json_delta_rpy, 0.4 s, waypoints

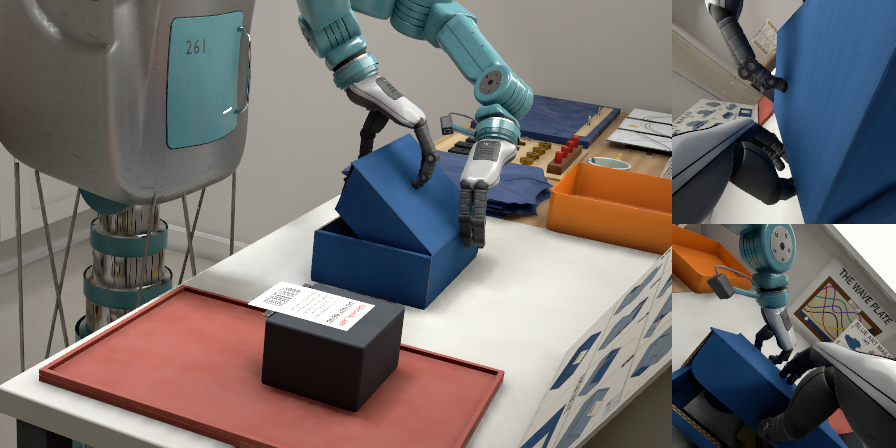R 451 -5 939, 4 0 -100, 100 1 4, 63, tips 15 7 124, 21 84 126, 4 85 125. L 567 39 860, 11 -7 -99, -10 99 -8, 22, tips 15 -28 124, 22 -66 126, 4 -65 125. Base. Camera 863 -1189 1281, -36 87 -32, 91 41 9

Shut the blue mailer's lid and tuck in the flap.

{"right": {"position": {"x": -11.2, "y": 0.4, "z": -20.0}, "rotation": {"roll": 0.0, "pitch": -9.3, "yaw": 0.0}, "grip": 0.49, "thumb": {"thumb_x": -1.0, "thumb_y": 7.0, "thumb_z": 0.0}, "index": {"index_x": 0.0, "index_y": -0.2, "index_z": 0.0}, "middle": {"middle_x": 0.1, "middle_y": -0.6, "middle_z": 0.9}}, "left": {"position": {"x": -1.1, "y": -0.3, "z": 0.2}, "rotation": {"roll": 0.0, "pitch": 0.0, "yaw": -0.1}, "thumb": {"thumb_x": 1.4, "thumb_y": 0.2, "thumb_z": 0.1}, "index": {"index_x": 0.3, "index_y": 0.0, "index_z": 0.1}, "middle": {"middle_x": 0.0, "middle_y": -0.1, "middle_z": 0.0}}, "base": {"forward": 0.0, "left": -0.6, "turn_left": 0.0}}
